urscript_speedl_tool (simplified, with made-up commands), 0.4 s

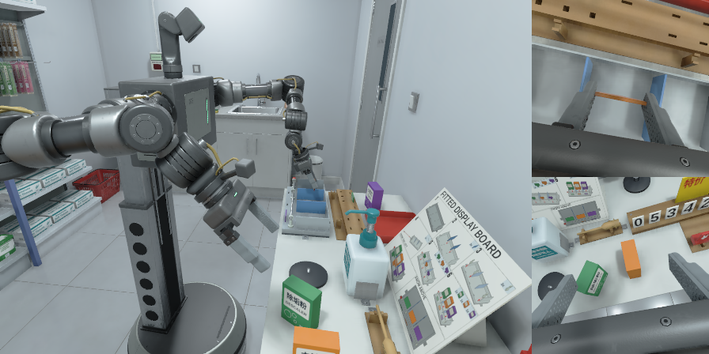R 6 316 453, 69 72 -11, -17 0 -99, 110. L 213 497 1156, 46 89 -6, -12 0 -99, 55. Base. Camera 607, 0 38 93, 100 -1 0

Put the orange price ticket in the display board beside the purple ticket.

right: speedl(in_tool([0.000, 0.000, 0.000, 0.00, 0.00, 0.00]), a=5)
right: rq_move(0)
left: speedl(in_tool([-0.193, 0.015, -0.091, 0.00, 0.00, 0.00]), a=5)
left: rq_move(140)
set_base([0.000, 0.000, 0.000])
